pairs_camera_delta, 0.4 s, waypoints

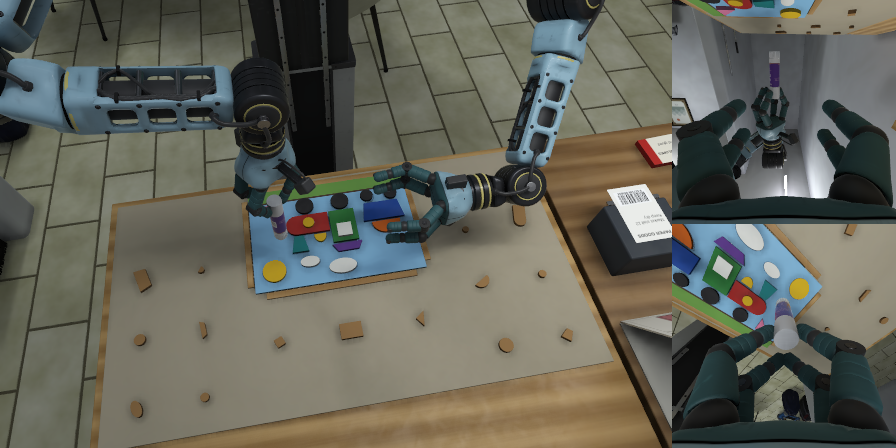R -110 -43 754, -8 50 86, -66 62 -42, 18, tips 18 -15 129, 19 19 131, -19 5 130, -19 -5 130. L 85 -28 768, -99 17 -5, 17 85 -50, 79, tips 19 48 131, 19 -47 131, -19 -48 131, -19 48 131. Base. Camera 805, -2 -50 -86

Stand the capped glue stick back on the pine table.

R: position x=-115 y=-17 z=+48 rotation rx=-0.2 ry=-0.9 rz=+0.2 grip=-15 thumb thumb_x=+0 thumb_y=+14 thumb_z=-5 index index_x=+1 index_y=-23 index_z=-10 middle middle_x=+0 middle_y=-21 middle_z=-13 ring ring_x=+0 ring_y=+20 ring_z=-12 | L: position x=+89 y=-38 z=-2 rotation rx=-0.1 ry=-0.2 rz=+0.4 grip=+1 thumb thumb_x=+0 thumb_y=+0 thumb_z=+0 index index_x=+0 index_y=+0 index_z=+0 middle middle_x=+0 middle_y=+0 middle_z=+0 ring ring_x=+0 ring_y=+0 ring_z=+0 | base forward=+0 left=+0 turn_left=+0.0
